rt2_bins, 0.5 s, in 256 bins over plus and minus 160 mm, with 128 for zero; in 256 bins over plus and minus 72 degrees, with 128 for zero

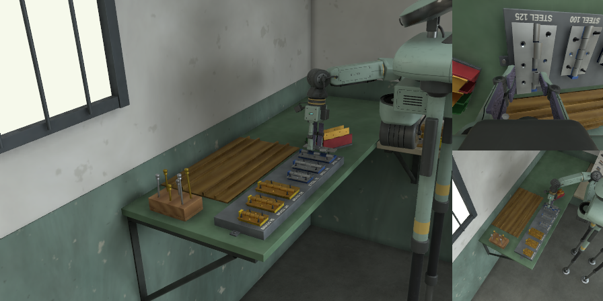R 552 -54 73, 0 17 -99, 0 99 17, 44. Base. Camera -169 1510 768, 54 -75 -38, -83 -56 -6

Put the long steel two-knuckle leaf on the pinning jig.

0 127 129 117 128 128 128 183 128 128 128
